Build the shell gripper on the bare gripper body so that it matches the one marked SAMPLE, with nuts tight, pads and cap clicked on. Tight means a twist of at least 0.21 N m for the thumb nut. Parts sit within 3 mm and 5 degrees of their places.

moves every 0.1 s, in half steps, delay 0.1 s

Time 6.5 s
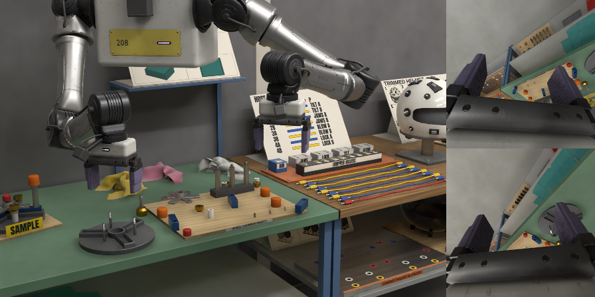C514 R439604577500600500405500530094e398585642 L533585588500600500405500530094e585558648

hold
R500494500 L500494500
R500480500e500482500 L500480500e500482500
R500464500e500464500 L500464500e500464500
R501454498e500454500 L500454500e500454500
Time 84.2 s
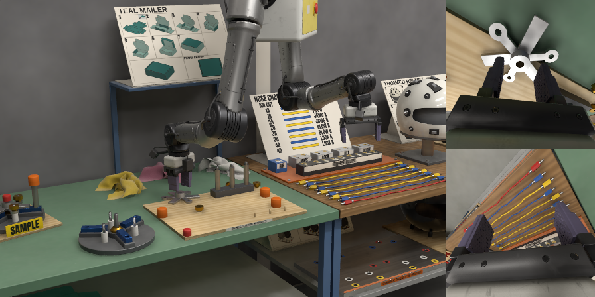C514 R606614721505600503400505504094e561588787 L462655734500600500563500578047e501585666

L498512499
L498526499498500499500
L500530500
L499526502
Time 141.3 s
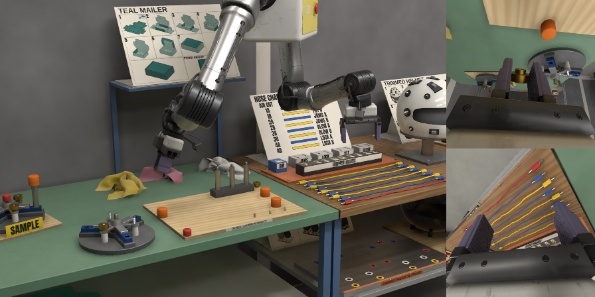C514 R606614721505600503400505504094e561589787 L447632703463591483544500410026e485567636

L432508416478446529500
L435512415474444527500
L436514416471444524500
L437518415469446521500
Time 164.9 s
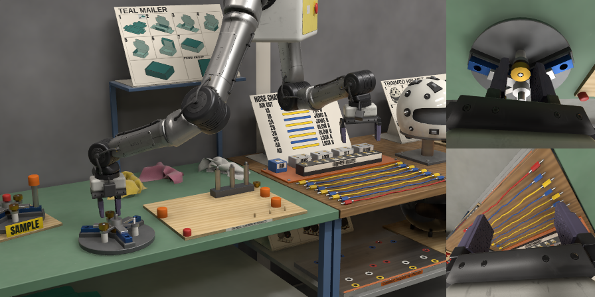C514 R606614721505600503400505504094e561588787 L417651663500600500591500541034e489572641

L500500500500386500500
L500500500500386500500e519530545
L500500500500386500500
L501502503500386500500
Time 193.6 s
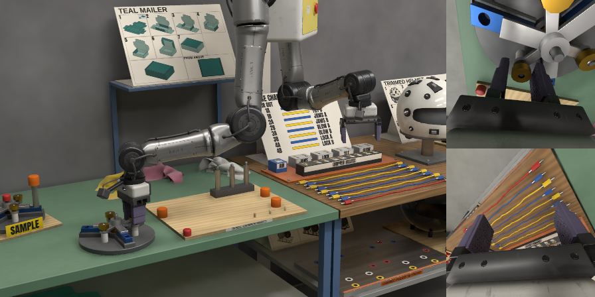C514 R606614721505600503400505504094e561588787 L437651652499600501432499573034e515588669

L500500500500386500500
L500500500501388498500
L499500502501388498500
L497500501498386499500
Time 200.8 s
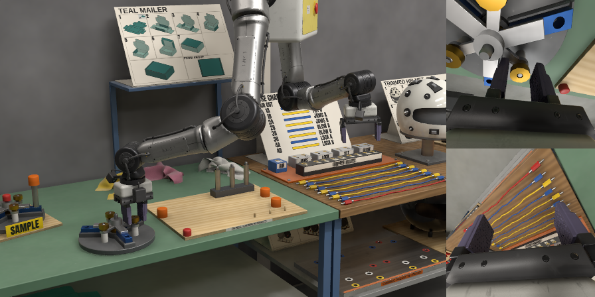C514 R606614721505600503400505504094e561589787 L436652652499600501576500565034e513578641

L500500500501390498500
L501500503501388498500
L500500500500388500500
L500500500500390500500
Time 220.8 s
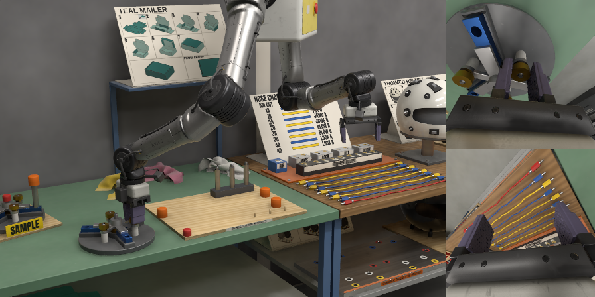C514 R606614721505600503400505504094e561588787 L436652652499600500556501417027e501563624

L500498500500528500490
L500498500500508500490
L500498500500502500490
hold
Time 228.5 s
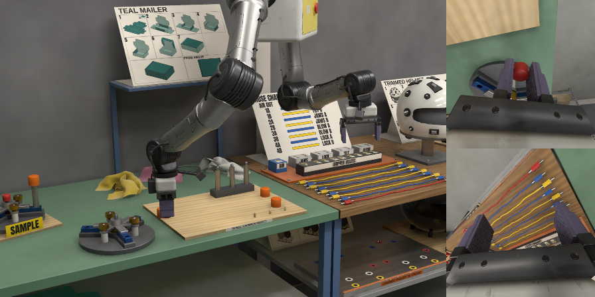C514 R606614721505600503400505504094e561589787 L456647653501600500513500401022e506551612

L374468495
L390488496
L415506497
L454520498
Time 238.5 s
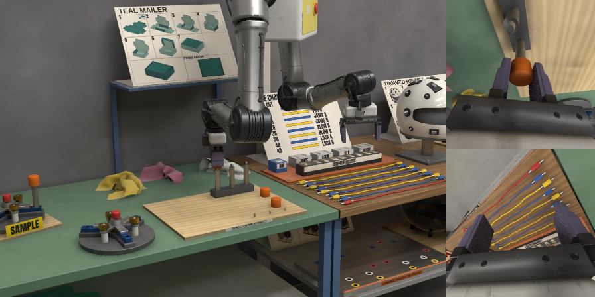C514 R606614721505600503400505504094e561589787 L492637739500600500513500401030e518586661

L500512500
L499512497
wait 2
L501504498
L500494500
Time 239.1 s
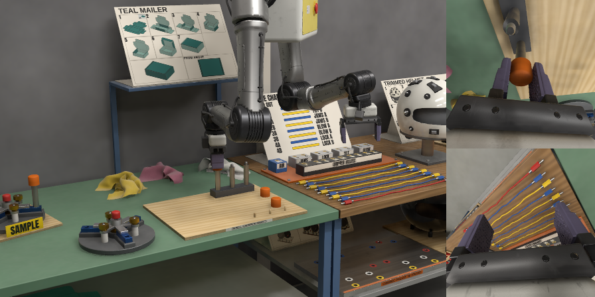C514 R606614721505600503400505504094e561588787 L492638739500600500513500401030e518586661

L500480500500500500500
L498464499
L498460499
L500466500e504500500
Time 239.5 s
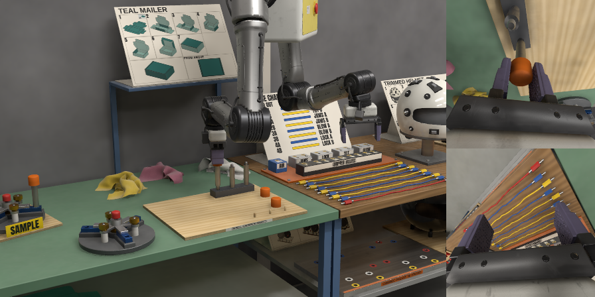C514 R606614721505600503400505504094e561589787 L492633739500600500513500401030e517586661

L500480500
hold
hold
L500500500
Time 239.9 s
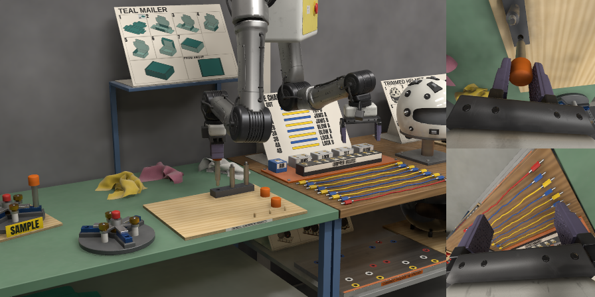C514 R606614721505600503400505504094e561589787 L492630739500600500513500401030e518586661

hold
L500498500
L494484494
L484470483500498500500
L455460458500496500500
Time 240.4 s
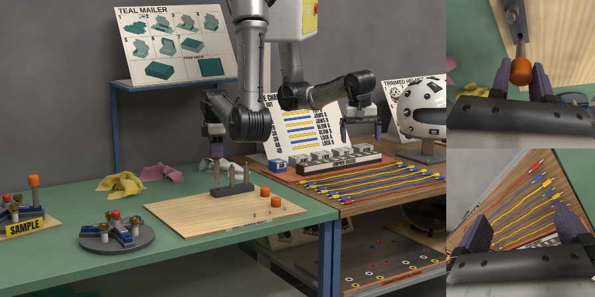C514 R606614722505600503400505504094e561589787 L491628738500600500513500401030e517586660

L429456433500494500500
L411460412500494500500e462472437
L405470406500492500500e464468433
L403480405500492500500e462462432
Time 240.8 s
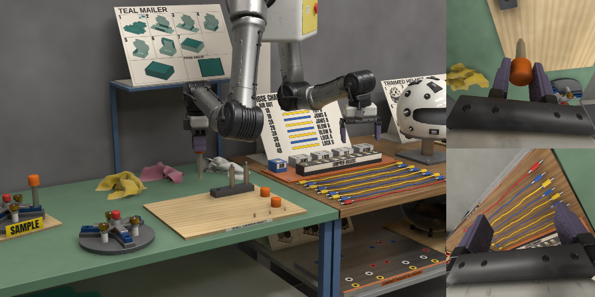C514 R606614721505600503400505504094e561588787 L476619723500600501517501402030e511582651

L400484403500492500500e461460434
L399486401500492500500e462458439
L401490402499490502500
L403496403499490502500
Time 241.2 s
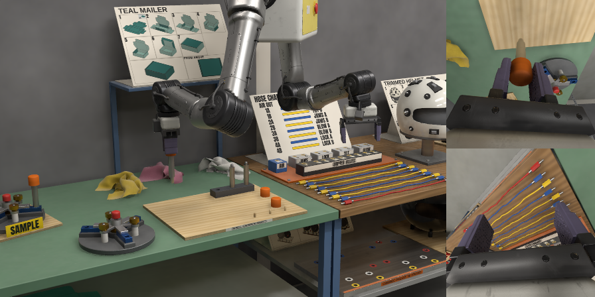C514 R606614721505600503400505504094e561589787 L455616703501600501523501403030e503574637

L400498403500492500500e466460460
L398500402500492500500e467466470
L401504402499492502500e467470477
L401510402499492502500e464472485
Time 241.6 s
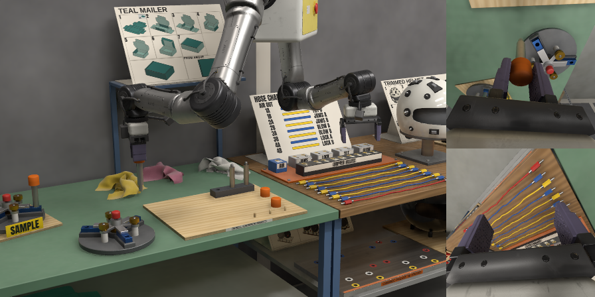C514 R606614721505600503400505504094e561589787 L434616682501600501530501405030e495565628

L403514403500492500500e459478494
L401520404500492500500e455484505
L406528409499492502500
L424540425499492502500
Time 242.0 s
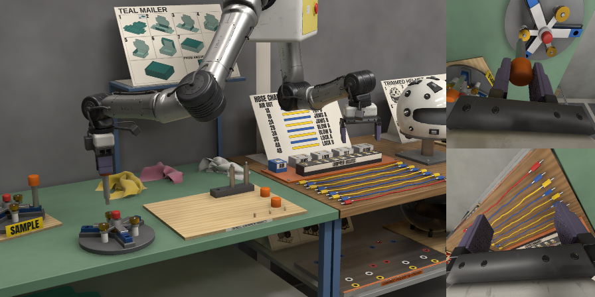C514 R606614721505600503400505504094e561589787 L413620662501600501535501406030e487561627

L445550445
L473546472
L491534492
L501520503
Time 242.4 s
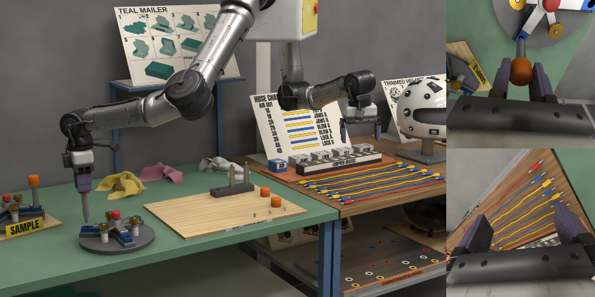C514 R606614721505600503400505504094e561588787 L402629652500600501538501408030e479561632

hold
hold
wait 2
L501502498
L499504497
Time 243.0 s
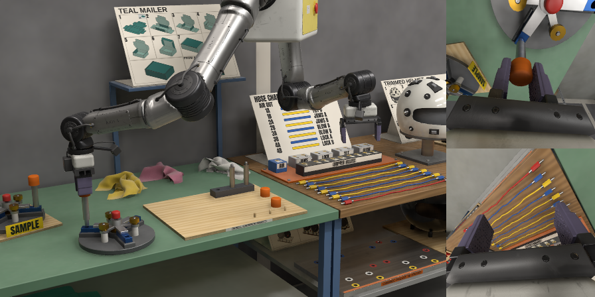C514 R606614721505600503400505504094e561588787 L403630652500600501538501407030e479561633

L499512497
L500520500
L502526501
L500526500
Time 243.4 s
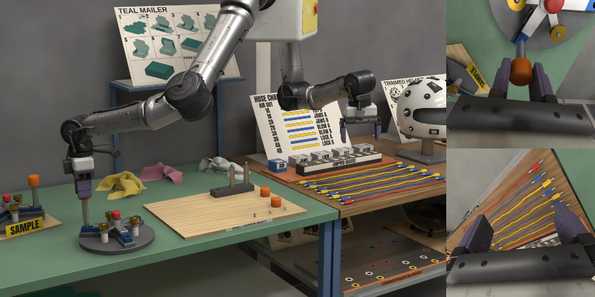C514 R606614721505600503400505504094e561588787 L403633652500600501538501407030e479562634

L500516500
hold
hold
hold
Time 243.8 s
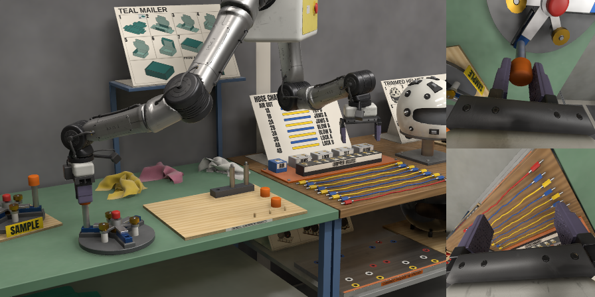C514 R606614721505600503400505504094e561588787 L403636652500600501538501407030e478563635

L500504500500500500515
L500504500500500500509
hold
hold
L500490500
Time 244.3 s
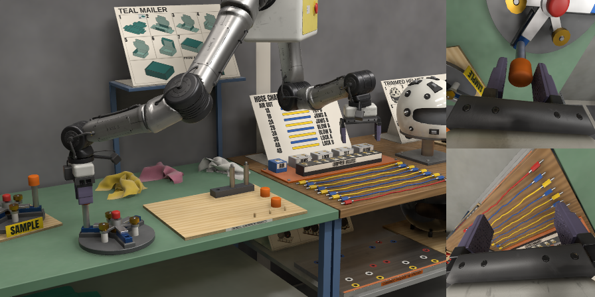C514 R606614721505600503400505504094e561588787 L403636652500600501538501407044e478563636

L501476498
L508460502
L520448513
L548452532501500498508
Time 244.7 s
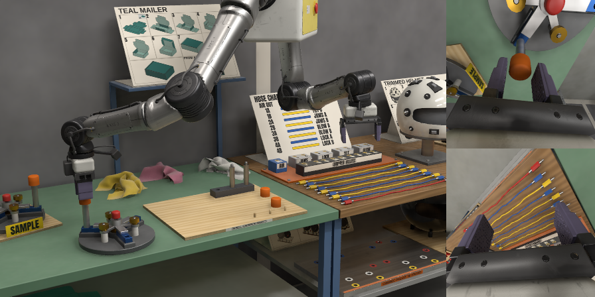C514 R606614721505600503400505504094e561588787 L403632652500600501538501407039e479562633

L580470554e557504472
L602490567e567514478
L609502574500498500500
L609508574
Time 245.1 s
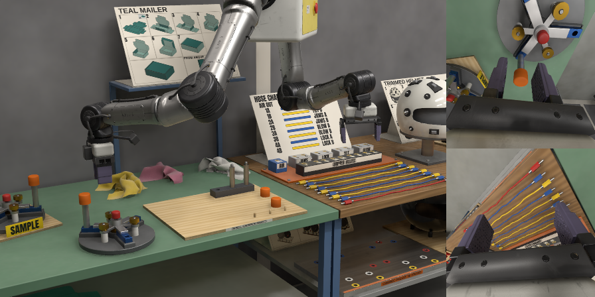C514 R606614721505600503400505504094e561588787 L418625662500600501538501407040e490562626

L609512574
L611516575e561522507
L609516574e562526514
L609518574e560526520
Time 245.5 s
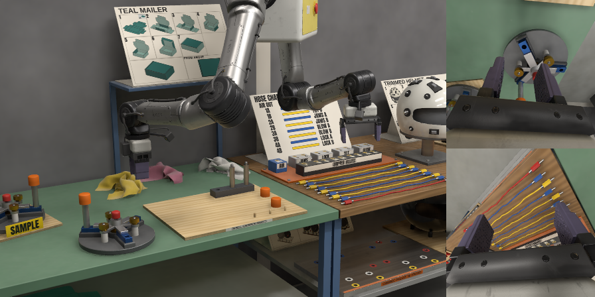C514 R606614721505600503400505504094e561589787 L441627677500600501539501408047e503565625

L609520571e560526525
L609522571e559526529
L606522572e561526535
L606524572e561526538
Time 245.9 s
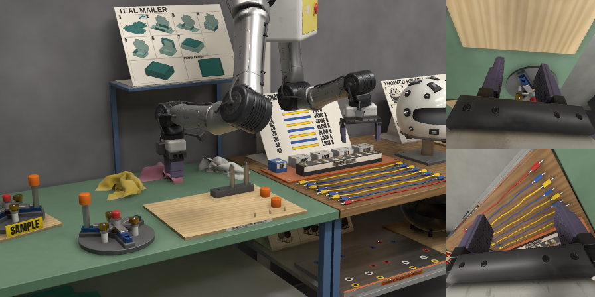C514 R606614721505600503400505504094e561589787 L464631692500600501539501408047e516571630

L606524572e563524543
L608526573e563522546
L606526572e564518549
L607530570e565516551
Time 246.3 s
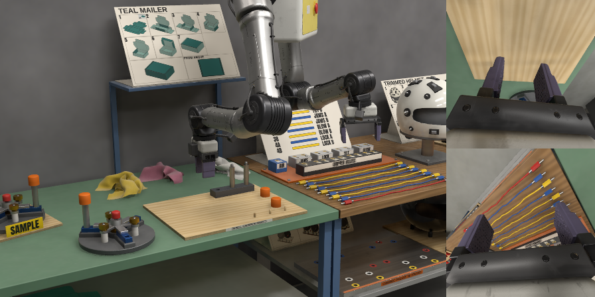C514 R606614721505600503400505504094e561588787 L487636707500600501539501408047e529576639

L605530569e564514553
L605532569e561510554
L604532571e559506557
L599534568e553504558
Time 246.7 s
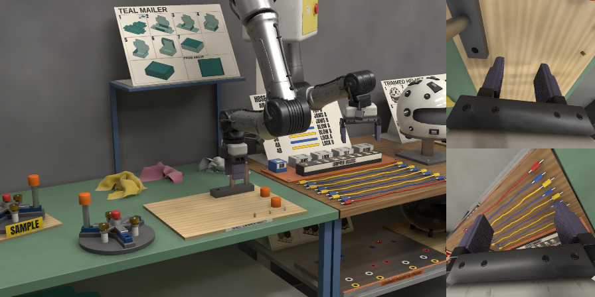C514 R606614721505600503400505504094e561589787 L509642722500600501539500408047e543579649

L595538563
L576536549
L548528532
L521518515498500499500
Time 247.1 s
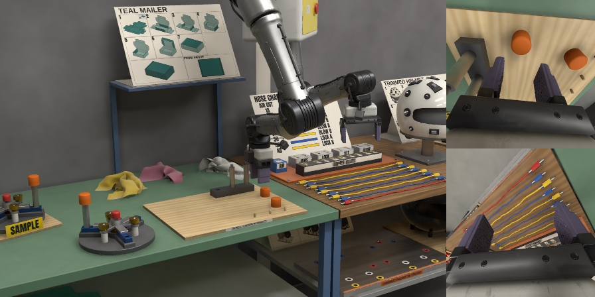C514 R606614722505600503400505504094e561589787 L529650735500600501539501408047e553579661

L507510504
hold
hold
hold
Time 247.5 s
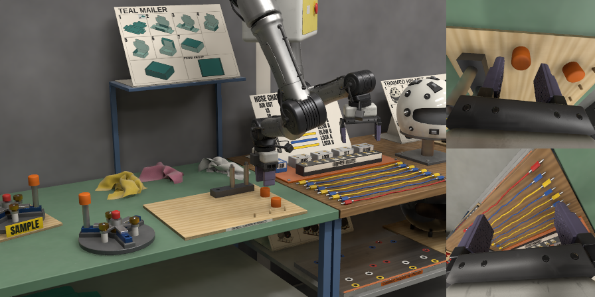C514 R606614721505600503400505504094e561589787 L532653737501600500539500408047e554579663

hold
L500518500
L499536497502500501500
L498542499
L500536500
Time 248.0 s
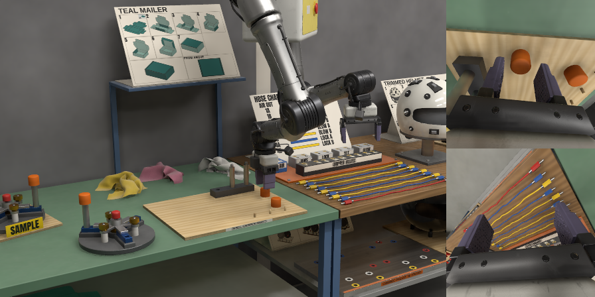C514 R606614721505600503400505504094e561589787 L532656737500600500539500408047e553580664

L500522500
L500508500
hold
L500500500500500500460
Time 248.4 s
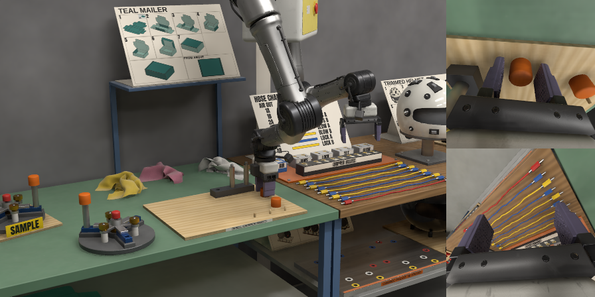C514 R606614721505600503400505504094e561589787 L532661737500600501539500408047e552581665

L500500500500500500460
L500500500500500500460
hold
L500500500500500500460
L500500500500500500464
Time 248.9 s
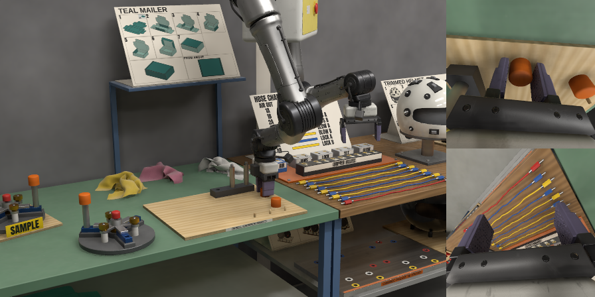C514 R606614721505600503400505504094e561589787 L532661737500600501539501408032e552581665

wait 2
L500498500
L500486500
L500476500
L500482500
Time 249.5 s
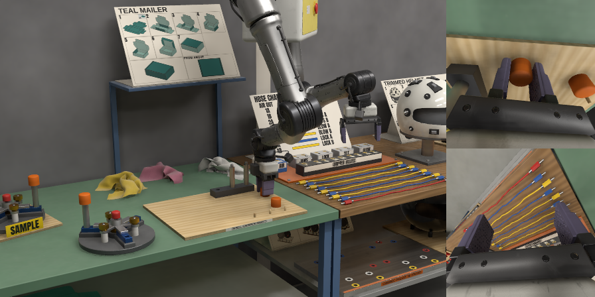C514 R606614721505600503400505504094e561589787 L532660737500600501539501408030e552581665

L500494500
hold
hold
L500484500
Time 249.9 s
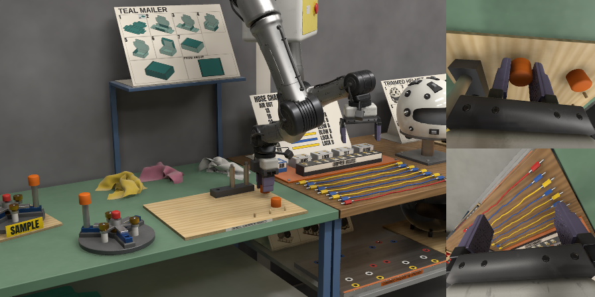C514 R606614721505600503400505504094e561589787 L532658737500600501539501408030e552580664

L499466502
L492440502e515492491
L482418506e514492492
L458410512e495502504
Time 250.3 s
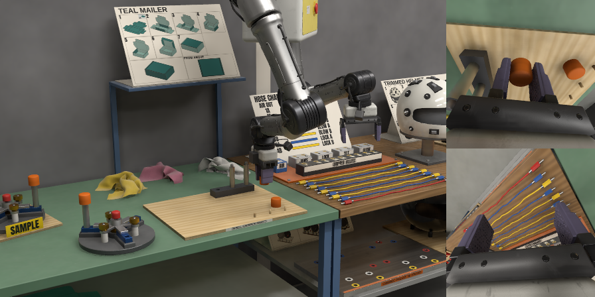C514 R606614721505600503400505504094e561589787 L531649737500600501539501408030e554579662

L431414521e476514520
L408428528e459526536
L401444531e448530546
L413472527e448526543
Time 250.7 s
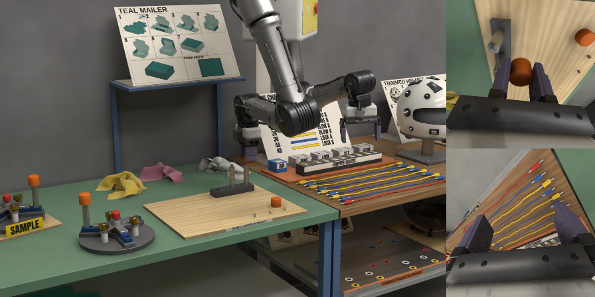C514 R606614721505600503400505504094e561589787 L516632742500600501539501408030e550582666

L435494521e459518533
L465512511
L489518503
L500514500
